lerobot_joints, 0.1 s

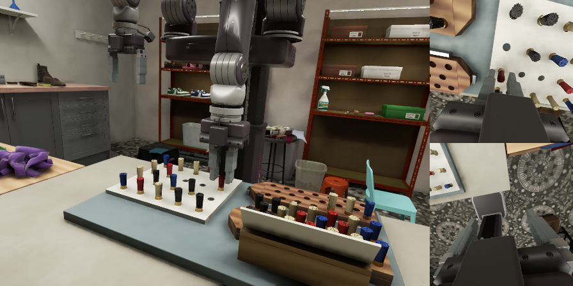R joints 3 21 25 128 0 6 -2, 318 -202 248, 0 0 -100, 0 -100 0, 94. L joints -3 58 35 78 -2 9 5, 433 171 62, 0 1 -100, 1 -100 0, 25. Torso joints 901. Base. Camera 915 362 270, -88 -39 -25, -42 91 6
{"right_j1.pos": 2.8, "right_j2.pos": 20.6, "right_j3.pos": 25.4, "right_j4.pos": 128.2, "right_j5.pos": -0.4, "right_j6.pos": 5.8, "right_j7.pos": -2.4, "right_grip.pos": 100, "left_j1.pos": -2.9, "left_j2.pos": 57.9, "left_j3.pos": 34.6, "left_j4.pos": 77.9, "left_j5.pos": -1.8, "left_j6.pos": 9.2, "left_j7.pos": 5.3, "left_grip.pos": 27, "t1.pos": 901.3, "forward.pos": 0.0, "left.pos": 0.0, "turn_left.pos": 0.0}

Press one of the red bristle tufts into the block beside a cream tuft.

{"right_j1.pos": 2.8, "right_j2.pos": 20.7, "right_j3.pos": 25.4, "right_j4.pos": 128.2, "right_j5.pos": -0.2, "right_j6.pos": 5.7, "right_j7.pos": -2.6, "right_grip.pos": 100, "left_j1.pos": -2.8, "left_j2.pos": 59.7, "left_j3.pos": 34.6, "left_j4.pos": 76.6, "left_j5.pos": -1.0, "left_j6.pos": 8.5, "left_j7.pos": 4.4, "left_grip.pos": 27, "t1.pos": 901.4, "forward.pos": 0.0, "left.pos": 0.0, "turn_left.pos": 0.0}
